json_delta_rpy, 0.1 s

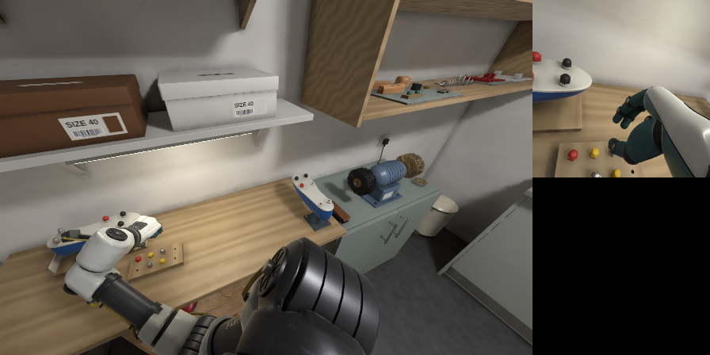R 543 -280 1000, 28 -9 -95, 29 -94 18, 22, tips 15 28 125, 24 65 125, 7 65 125, -10 40 66, -22 39 59. Base. Camera 29 -83 1535, 31 -74 -59, -92 -39 1

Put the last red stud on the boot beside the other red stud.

{"arm": {"position": {"x": 7.4, "y": 7.6, "z": -10.9}, "rotation": {"roll": 0.8, "pitch": 3.3, "yaw": 0.0}}}
